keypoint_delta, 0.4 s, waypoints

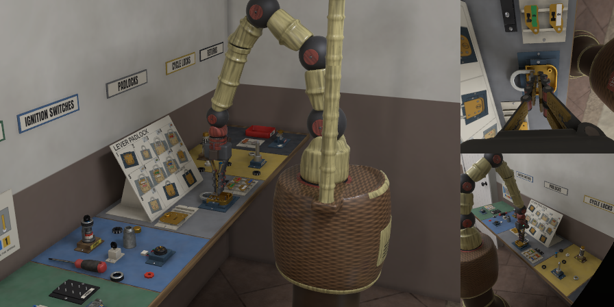R -47 834 1958, 0 100 0, 92 0 -38, 3. Base. Camera 892, 0 34 94, 100 0 0

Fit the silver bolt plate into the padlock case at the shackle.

R498505500504500498496500501
